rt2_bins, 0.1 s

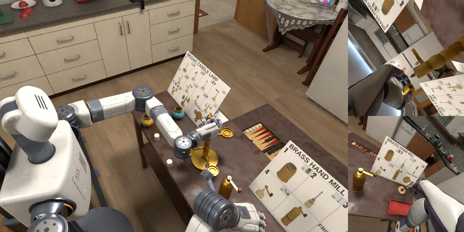R 600 -291 311, 0 0 -100, 100 0 0, 96, tips 15 -12 123, 21 106 124, 4 106 125, -13 107 122, -28 104 102. L 673 170 265, 34 94 -9, -94 34 -1, 21, tips 15 -28 124, 23 -64 125, 6 -65 125, -10 -42 56, -22 -42 51. Base. Camera 360 -503 1044, 15 68 -72, 98 -21 0

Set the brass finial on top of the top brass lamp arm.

0 128 128 128 128 128 128 0 128 128 128 128 128 128 128 128 128 128 128 128 128 128 128 125 121 129 140 123 123 238 128 128 128 128 128 128 128 128 128 128 128 128 128 128 128 128 128 128
